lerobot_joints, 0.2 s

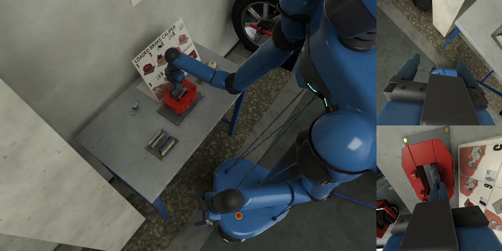R joints 26 16 85 0 -103 -79, 488 -413 157, -2 1 -100, 80 -59 -2, 5. L joints 11 -27 133 5 -77 -11, 369 250 203, 48 0 -88, 0 -100 0, 94. Torso joints 845. Base. Camera 387 443 1274, 2 -48 -88, -100 -2 -2
{"right_j1.pos": 25.8, "right_j2.pos": 16.5, "right_j3.pos": 85.4, "right_j4.pos": 0.0, "right_j5.pos": -102.9, "right_j6.pos": -79.3, "right_grip.pos": 5, "left_j1.pos": 10.8, "left_j2.pos": -26.9, "left_j3.pos": 132.5, "left_j4.pos": 5.4, "left_j5.pos": -77.3, "left_j6.pos": -10.8, "left_grip.pos": 100, "t1.pos": 845.0, "forward.pos": 0.0, "left.pos": 0.0, "turn_left.pos": 0.0}

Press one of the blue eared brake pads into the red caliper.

{"right_j1.pos": 25.8, "right_j2.pos": 16.3, "right_j3.pos": 82.2, "right_j4.pos": 0.0, "right_j5.pos": -99.6, "right_j6.pos": -79.3, "right_grip.pos": 0, "left_j1.pos": 10.9, "left_j2.pos": -26.9, "left_j3.pos": 132.5, "left_j4.pos": 5.4, "left_j5.pos": -77.3, "left_j6.pos": -10.8, "left_grip.pos": 100, "t1.pos": 845.1, "forward.pos": 0.1, "left.pos": 0.1, "turn_left.pos": 0.0}
